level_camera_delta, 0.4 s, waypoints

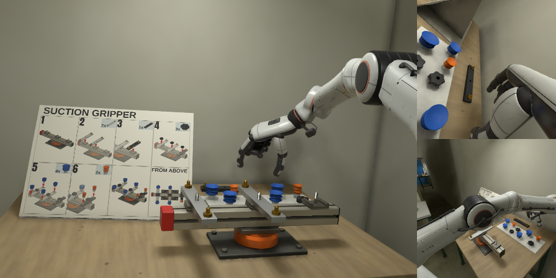R 186 279 1203, -7 94 33, -98 -14 17, 67, tips 21 7 177, 21 128 178, 9 62 106, -14 57 94, -31 55 84. Base. Camera 363, 1 16 99, 100 -6 0

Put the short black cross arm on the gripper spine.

R487499496491522505475t500517494i500481492m500500500r500500500l501500500 B500500500
